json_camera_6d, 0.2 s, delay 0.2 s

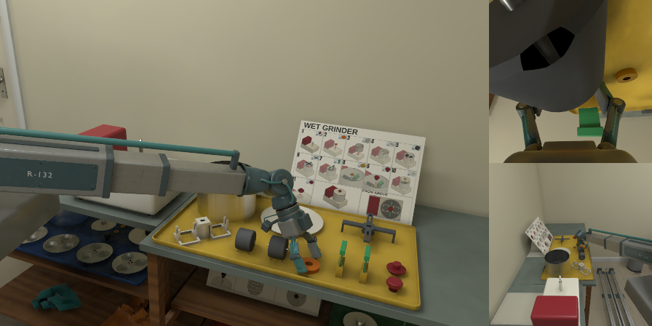R 172 262 1072, 38 92 5, 57 -28 77, 74. Base. Camera 654, 5 -93 -37
{"arm": {"position": [0.172, 0.262, 1.072], "rotation": [-0.727, 0.271, 0.631, 0.569, -0.278, 0.774], "gripper": 0.074}, "base": [0.000, 0.000, 0.000]}

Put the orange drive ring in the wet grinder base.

{"arm": {"position": [0.172, 0.262, 1.072], "rotation": [-0.727, 0.270, 0.631, 0.568, -0.278, 0.774], "gripper": 0.023}, "base": [0.000, 0.000, 0.000]}
